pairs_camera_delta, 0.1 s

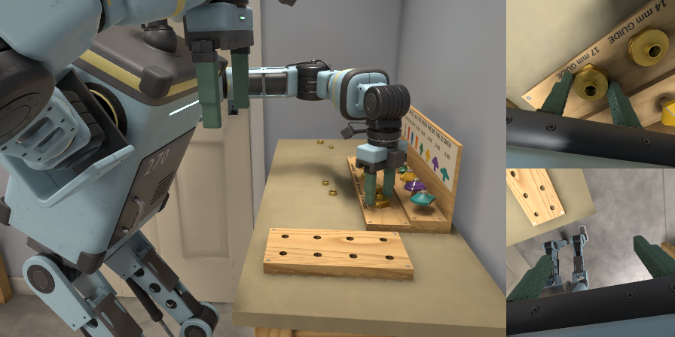R -32 -78 505, 4 94 33, -25 33 -91, 110. L 279 60 875, 3 94 33, 83 -21 52, 49. Base. Camera 396, -4 -94 -33

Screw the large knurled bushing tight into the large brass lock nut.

R: position x=+0 y=+0 z=+0 | L: rotation rx=-1.0 ry=-25.4 rz=-9.0 | base forward=+0 left=+0 turn_left=+0.0
